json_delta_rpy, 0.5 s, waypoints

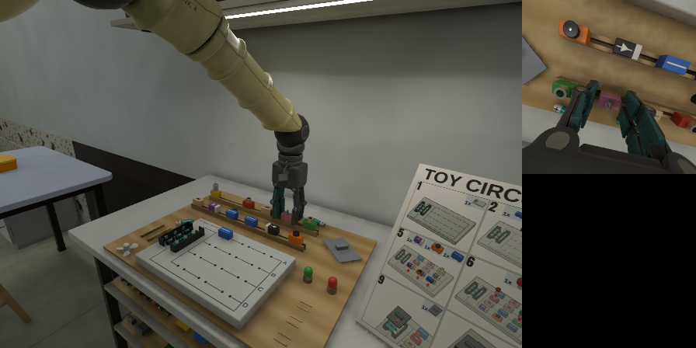R 870 -594 849, 0 0 -100, 46 89 0, 46. Camera 197 -602 1213, 93 12 -35, 13 -99 1

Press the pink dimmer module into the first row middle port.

{"arm": {"position": {"x": 0.5, "y": -0.2, "z": -0.7}, "grip": 0.22}}
